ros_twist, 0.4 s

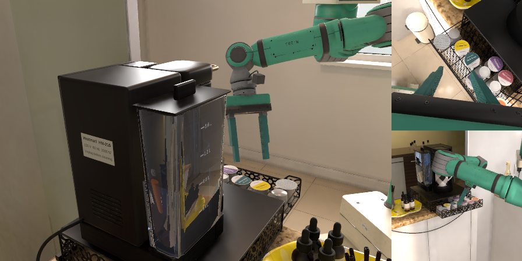R 524 413 96, 0 42 -91, 100 0 0, 72. Camera 842 1226 490, -19 -92 -35, -98 20 -1

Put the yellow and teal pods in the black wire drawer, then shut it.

twist: {linear: {x: -0.040, y: -0.057, z: -0.003}, angular: {x: -0.01, y: 0.00, z: -0.68}}
gripper: {position: 0.072}
